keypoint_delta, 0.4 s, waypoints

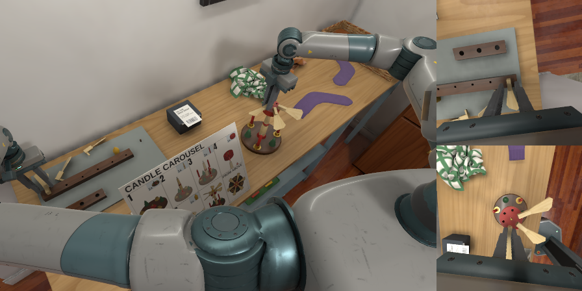R 246 650 685, -1 100 1, 60 1 -80, 11. L -540 821 392, 5 100 -2, -79 3 -62, 30. Base. Camera 885, 7 80 59, 100 -9 0

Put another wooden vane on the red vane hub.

R500503500506501492493500509 L501516499500500501500500500 B500500500
